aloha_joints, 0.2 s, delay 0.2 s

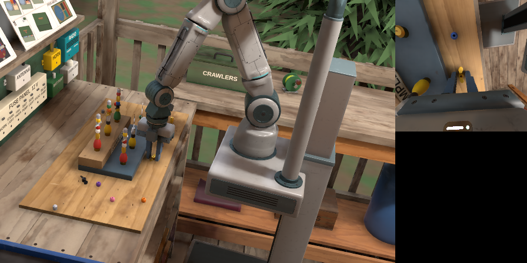R joints -11 22 21 135 -17 26 -41, 362 175 27, -1 0 -100, -100 5 1, 20. Torso joints 518. Base. Camera 0 1448 865, 16 -86 -48, -96 -25 14
[-0.193, 0.379, 0.371, 2.349, -0.300, 0.462, -0.710, 0.19, 0.518, 0.000, 0.000, 0.000]

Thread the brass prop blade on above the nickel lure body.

[-0.193, 0.380, 0.371, 2.348, -0.301, 0.463, -0.709, 0.00, 0.518, 0.000, 0.000, 0.000]
